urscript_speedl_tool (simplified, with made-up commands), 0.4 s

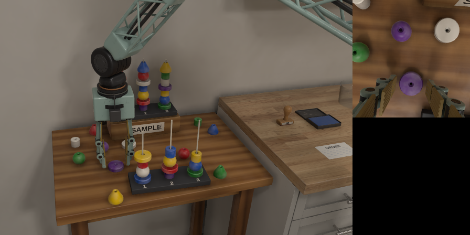R -168 680 963, 0 100 0, 97 0 25, 64. Base. Camera 720, 2 47 88, 100 -5 0

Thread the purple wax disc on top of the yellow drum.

speedl(in_tool([0.000, 0.000, 0.024, 0.00, 0.00, 0.00]), a=5)
rq_move(189)
set_base([0.000, 0.000, 0.000])
